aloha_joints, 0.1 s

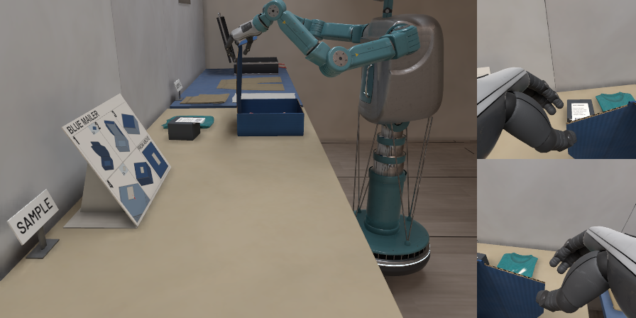R joints 99 42 -67 69 79 -62 53, 692 -249 366, 17 55 -82, 96 -27 2, 40, tips 15 19 124, 21 74 125, 4 74 125. L joints 79 23 -17 69 43 -86 40, 694 243 365, 17 -55 -81, -96 -27 -2, 38, tips 15 -21 124, 21 -73 125, 4 -74 125. Torso joints 296. Base. Camera 614 1848 503, 5 -94 -34, -100 -5 -2
[1.387, 0.401, -0.293, 1.202, 0.758, -1.498, 0.701, 0.40, 0.015, -0.021, 0.124, 0.021, -0.073, 0.125, 0.004, -0.074, 0.125, 1.735, 0.739, -1.177, 1.198, 1.380, -1.088, 0.917, 0.42, 0.015, 0.019, 0.124, 0.021, 0.074, 0.125, 0.004, 0.074, 0.125, 0.296, 0.000, 0.000, 0.000]

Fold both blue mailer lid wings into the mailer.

[1.377, 0.391, -0.297, 1.172, 0.766, -1.462, 0.661, 0.32, 0.015, -0.028, 0.123, 0.021, -0.069, 0.124, 0.004, -0.071, 0.124, 1.708, 0.724, -1.171, 1.173, 1.388, -1.053, 0.872, 0.38, 0.015, 0.021, 0.124, 0.021, 0.073, 0.125, 0.004, 0.072, 0.125, 0.296, 0.000, 0.000, 0.000]
